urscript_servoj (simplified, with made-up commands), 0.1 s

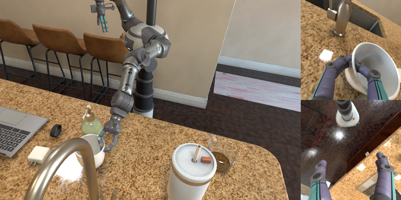R joints 155 -9 55 59 -16 -98 -38, 273 41 1211, 0 0 -100, 0 100 0, 83, tips 0 -50 96, 8 49 97, -8 49 97. L joints 105 29 -43 41 75 -17 66, 467 573 1005, 63 55 -55, 76 -58 29, 0, tips 0 6 95, 8 -2 95, -8 -5 96. Torso joints 341. Camera 578 1016 1568, -42 -67 -62, -87 49 6
right: servoj([2.6989, -0.1642, 0.9558, 1.0329, -0.2720, -1.7108, -0.6713])
right: rq_move(0)
right: set_thumb([0.000, -0.050, 0.096])
right: set_index([0.008, 0.049, 0.097])
right: set_middle([-0.008, 0.049, 0.097])
left: servoj([1.8346, 0.5011, -0.7529, 0.7195, 1.3174, -0.2973, 1.1589])
left: rq_move(255)
left: set_thumb([0.000, 0.006, 0.095])
left: set_index([0.008, -0.002, 0.095])
left: set_middle([-0.008, -0.005, 0.096])
set_torso([0.341])

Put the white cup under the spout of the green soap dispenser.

right: servoj([2.6999, -0.1629, 0.9559, 1.0354, -0.2718, -1.7097, -0.6711])
left: servoj([1.8387, 0.4960, -0.7496, 0.7276, 1.3202, -0.2927, 1.1551])
left: set_thumb([0.000, -0.025, 0.062])
left: set_index([0.008, 0.024, 0.074])
left: set_middle([-0.008, 0.025, 0.071])
